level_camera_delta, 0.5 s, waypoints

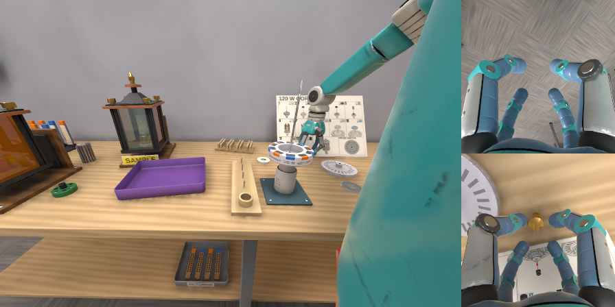R 327 252 596, -1 100 1, -47 -1 88, 38, tips 0 -25 123, 25 0 123, 0 26 123, -26 0 123. L -362 -20 -219, -1 100 -1, 97 1 -24, 41, tips 0 27 123, 27 0 123, 0 -27 123, -27 0 123. Base. Head -50 24. Camera 1075, 0 41 91, 100 0 0

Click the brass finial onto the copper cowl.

R507526507500500500491t500505500i495500500m500495500r505500500 L500500500500500500501t500500500i500500500m500500500r500500500 B500500500 E500500
